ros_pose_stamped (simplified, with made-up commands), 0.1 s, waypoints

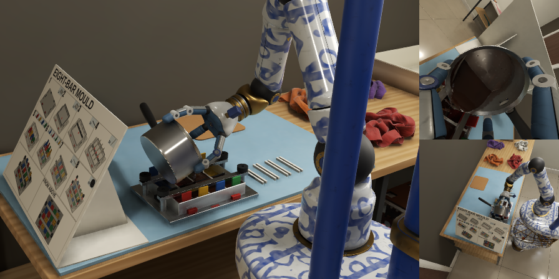R 389 157 156, 2 94 -35, 90 14 42, 127, tips 0 -72 147, 65 33 149, -62 31 148. Base. Camera -595 789 701, 74 -53 -41, -57 -82 4
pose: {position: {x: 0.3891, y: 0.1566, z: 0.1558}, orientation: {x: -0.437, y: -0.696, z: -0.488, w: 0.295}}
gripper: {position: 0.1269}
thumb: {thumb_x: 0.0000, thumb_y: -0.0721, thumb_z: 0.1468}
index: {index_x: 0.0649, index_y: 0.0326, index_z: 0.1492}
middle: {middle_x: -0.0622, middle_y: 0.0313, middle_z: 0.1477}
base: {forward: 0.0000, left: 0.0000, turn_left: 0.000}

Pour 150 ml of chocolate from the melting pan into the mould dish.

pose: {position: {x: 0.3994, y: 0.1649, z: 0.1576}, orientation: {x: -0.430, y: -0.686, z: -0.503, w: 0.302}}
gripper: {position: 0.1116}
thumb: {thumb_x: -0.0010, thumb_y: -0.0342, thumb_z: 0.1487}
index: {index_x: 0.0444, index_y: 0.0072, index_z: 0.1521}
middle: {middle_x: -0.0347, middle_y: 0.0038, middle_z: 0.1477}
base: {forward: 0.0000, left: -0.0005, turn_left: 0.000}
